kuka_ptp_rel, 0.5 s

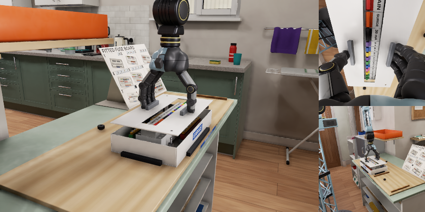R joints 13 70 -15 115 -70 -14 79, 499 -225 125, 0 -1 -100, 88 -47 0, 122, tips 0 -75 176, 30 70 178, 0 70 178, -30 70 178. Torso joints 961. Camera 584 564 352, -7 -96 -29, -100 7 2

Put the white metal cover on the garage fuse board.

PTP_REL {A1 -0.24, A2 1.82, A3 -0.44, A4 -1.18, A5 1.32, A6 -1.27, A7 -1.40}
GRIP(107.4)
